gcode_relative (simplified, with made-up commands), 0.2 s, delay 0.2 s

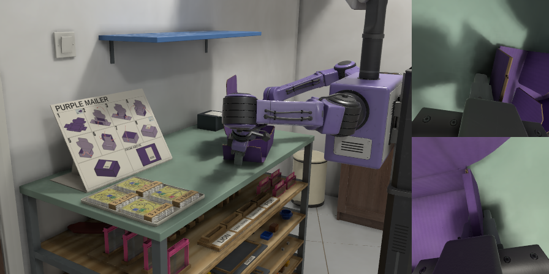R 560 -247 23, 40 10 -91, 27 -96 1, 13. L 469 71 17, 26 -36 -90, 23 -88 42, 0. Base. Camera -224 1462 536, 50 -83 -27, -86 -52 0

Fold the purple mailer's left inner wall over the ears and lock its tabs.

T1 G91 G1 X0.0 Y0.0 Z0.0 A0.0 B0.0 C0.0 S8.6
T2 G91 G1 X3.0 Y-9.5 Z22.2 A0.4 B-1.3 C0.8 S20.0
